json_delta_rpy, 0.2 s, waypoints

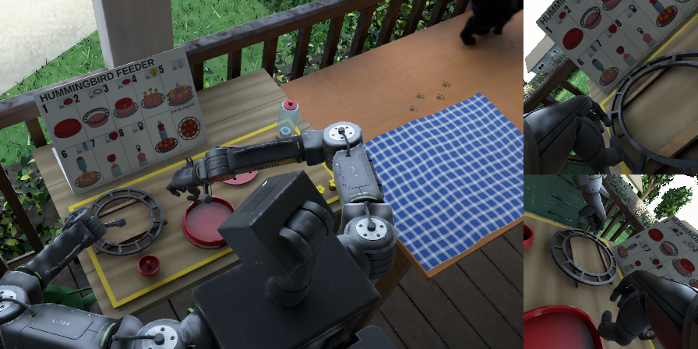R 532 -36 75, -1 0 -100, 76 65 -1, 9, tips 14 24 91, 15 55 92, 6 37 63, -8 34 56, -18 33 50. L 570 214 42, 0 0 -100, -100 0 0, 9, tips 15 -24 91, 14 -55 91, 6 -37 62, -8 -33 56, -18 -33 50. Base. Camera -196 277 1281, 47 -36 -81, -51 -85 8

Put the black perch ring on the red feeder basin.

{"right": {"position": {"x": 19.2, "y": 35.6, "z": 1.5}, "rotation": {"roll": 0.5, "pitch": -0.8, "yaw": -20.5}, "thumb": {"thumb_x": 0.1, "thumb_y": 0.3, "thumb_z": -0.3}, "index": {"index_x": 0.1, "index_y": -0.4, "index_z": 0.0}, "middle": {"middle_x": 0.0, "middle_y": 0.1, "middle_z": -0.7}, "ring": {"ring_x": 0.0, "ring_y": 0.1, "ring_z": -0.7}, "little": {"little_x": -0.3, "little_y": 0.5, "little_z": -0.6}}, "left": {"thumb": {"thumb_x": 0.0, "thumb_y": 0.2, "thumb_z": 0.1}, "index": {"index_x": -0.2, "index_y": -0.1, "index_z": 0.0}, "middle": {"middle_x": -0.1, "middle_y": 0.8, "middle_z": 0.3}, "ring": {"ring_x": -0.1, "ring_y": 0.2, "ring_z": -0.5}, "little": {"little_x": 0.1, "little_y": -0.1, "little_z": 0.0}}, "base": {"forward": -0.1, "left": 0.0, "turn_left": 0.0}}
